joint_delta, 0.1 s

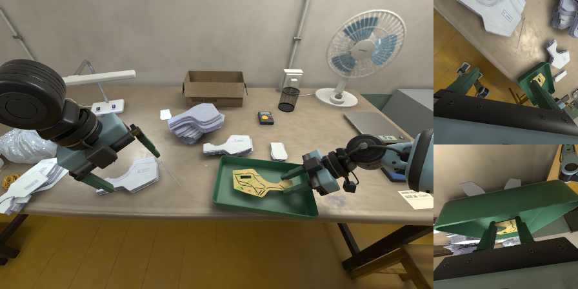R joints -52 126 61 97 -43 41 -74, 534 -197 37, 5 69 -72, -100 7 0, 40. L joints -27 124 66 123 102 -64 101, 468 198 176, 19 -27 -95, 58 -75 32, 110. Torso joints 325. Camera 223 3 481, 73 2 -68, 3 -100 0

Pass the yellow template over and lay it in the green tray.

R498506489495509491488498 L499500500500499501501500
